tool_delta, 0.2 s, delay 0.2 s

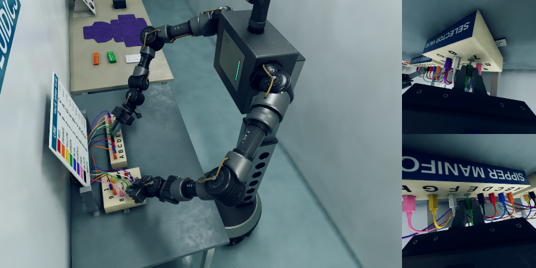R -368 1074 992, -51 65 -57, 74 -1 -67, 14. L -225 1073 658, -68 64 35, -46 0 -89, 14. Base. Camera 1155, 5 73 68, 100 -8 0

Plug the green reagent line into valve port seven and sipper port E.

R514500512500500500486 L514500512500500500486 B500500500
